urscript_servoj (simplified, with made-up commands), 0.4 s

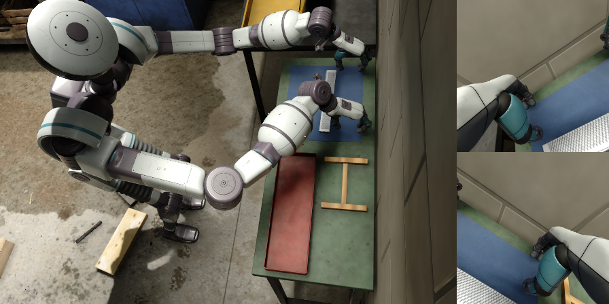R joints 105 11 -84 73 -139 73 -112, 898 123 860, 0 -1 -100, 100 -1 0, 55, tips 21 20 153, 30 95 155, 6 96 154. L joints 71 36 -19 81 37 -76 10, 897 402 862, 0 0 -100, -100 1 0, 54, tips 21 -21 153, 30 -95 155, 6 -95 154. Torso joints 409. Base. Camera 873 -739 2190, -26 46 -85, 96 17 -21
right: servoj([1.8345, 0.1901, -1.4619, 1.2773, -2.4204, 1.2813, -1.9627])
right: rq_move(137)
right: set_thumb([0.021, 0.020, 0.153])
right: set_index([0.030, 0.095, 0.155])
right: set_middle([0.006, 0.096, 0.154])
left: servoj([1.2398, 0.6237, -0.3383, 1.4199, 0.6402, -1.3259, 0.1790])
left: rq_move(140)
left: set_thumb([0.021, -0.021, 0.153])
left: set_index([0.030, -0.095, 0.155])
left: set_middle([0.006, -0.095, 0.154])
set_torso([0.409])
set_base([0.000, 0.000, 0.0000])

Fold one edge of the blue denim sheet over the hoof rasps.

right: servoj([1.8312, 0.1921, -1.4639, 1.2739, -2.4239, 1.2749, -1.9623])
right: set_middle([0.006, 0.095, 0.154])
left: servoj([1.2392, 0.6188, -0.3404, 1.4124, 0.6339, -1.3144, 0.1781])
left: set_thumb([0.022, -0.021, 0.153])
left: set_index([0.030, -0.094, 0.155])
left: set_middle([0.006, -0.095, 0.155])
set_base([0.000, 0.000, -0.0001])
